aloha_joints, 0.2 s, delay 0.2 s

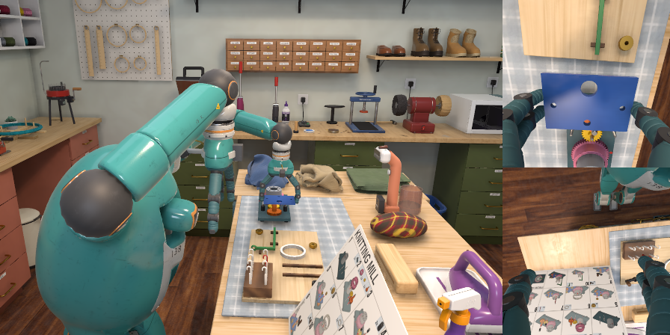R joints 118 88 -59 117 130 -112 -23, 307 -257 1218, 0 0 -100, 0 100 0, 126, tips 0 -75 146, 12 74 147, -12 74 147. L joints 88 92 -71 112 -78 86 -137, 416 355 999, 0 0 -100, -100 -5 0, 105, tips 0 64 145, 12 -58 146, -12 -58 147. Torso joints 469. Base. Camera 435 -989 1540, -9 95 -30, 100 9 1
[1.537, 1.608, -1.243, 1.956, -1.364, 1.494, -2.393, 0.83, 0.000, 0.064, 0.145, 0.012, -0.058, 0.146, -0.012, -0.058, 0.147, 2.063, 1.539, -1.026, 2.045, 2.269, -1.952, -0.409, 1.00, 0.000, -0.075, 0.146, 0.012, 0.074, 0.147, -0.012, 0.074, 0.147, 0.469, 0.000, 0.000, 0.000]

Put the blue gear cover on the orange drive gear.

[1.445, 1.781, -1.240, 1.893, -1.332, 1.450, -2.634, 0.72, 0.000, 0.053, 0.147, 0.012, -0.049, 0.147, -0.012, -0.051, 0.148, 2.064, 1.538, -1.026, 2.044, 2.268, -1.953, -0.409, 1.00, 0.000, -0.075, 0.146, 0.012, 0.074, 0.147, -0.012, 0.074, 0.147, 0.469, 0.000, 0.000, 0.000]
